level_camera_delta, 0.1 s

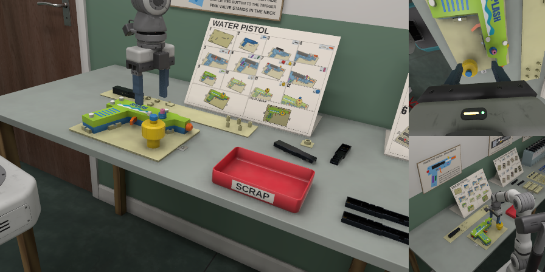R -108 284 780, 1 100 1, 64 -2 77, 68. Base. Camera 397, 3 44 90, 100 -8 0

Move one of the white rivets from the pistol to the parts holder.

R496501518501543500500 B500500500
